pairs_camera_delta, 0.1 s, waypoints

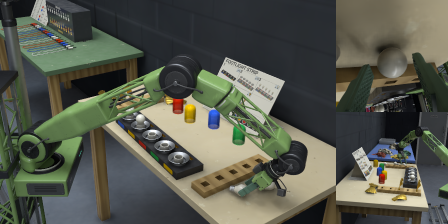R 283 285 1520, -56 55 62, -49 38 -78, 58. Base. Camera 959, 0 -90 -44

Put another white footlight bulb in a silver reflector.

position x=-10 y=+10 z=+12 rotation rx=+0.1 ry=+0.6 rz=+0.1 | base forward=+0 left=+0 turn_left=+0.0
